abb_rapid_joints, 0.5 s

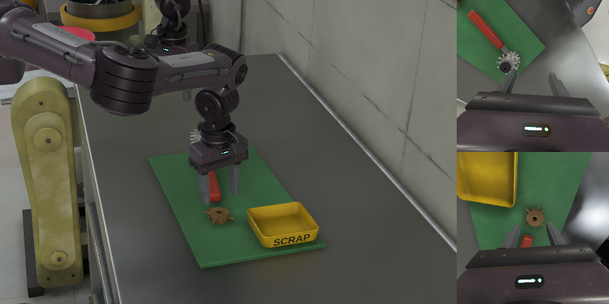R joints 78 48 -94 93 -74 -10 28, 496 -231 69, 5 2 -100, -96 -29 -6, 56. L joints 120 13 -126 103 -55 22 -140, 453 46 179, 0 0 -100, -68 73 0, 68. Torso joints 745. Base. Camera 154 -1512 872, 24 85 -47, 97 -25 3
T_ROB_R: MoveAbsJ [78.0,47.8,-94.3,93.3,-74.1,-10.4,27.7], vmax, fine, tool0;
T_ROB_R: g_MoveTo 56.0;
T_ROB_L: MoveAbsJ [119.7,13.2,-126.5,103.5,-55.3,21.6,-139.7], vmax, fine, tool0;
T_ROB_L: g_MoveTo 68.4;
Set_torso [744.5];
Set_base [0.0,0.0,0.0];

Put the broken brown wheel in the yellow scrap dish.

T_ROB_R: MoveAbsJ [80.2,45.9,-96.8,90.1,-75.8,-6.6,33.1], vmax, fine, tool0;
T_ROB_R: g_MoveTo 59.0;
T_ROB_L: MoveAbsJ [119.6,13.2,-126.5,103.4,-55.2,21.5,-139.6], vmax, fine, tool0;
Set_torso [745.4];
Set_base [0.0,-0.1,0.0];
